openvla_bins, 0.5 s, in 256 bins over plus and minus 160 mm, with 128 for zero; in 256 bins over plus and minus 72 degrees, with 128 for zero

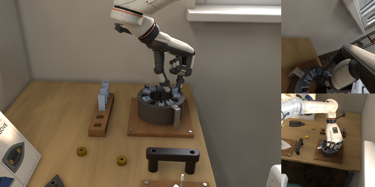R 108 -24 905, 14 93 33, 86 -28 42, 6, tips 21 46 177, 23 84 178, 9 65 89, -14 61 79, -31 59 72. Base. Camera 518, 1 -88 -48

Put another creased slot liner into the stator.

129 121 125 128 128 128 33 129 120 128 127 139 128 128 126 131 128 128 132 128 127 132 128 128 128
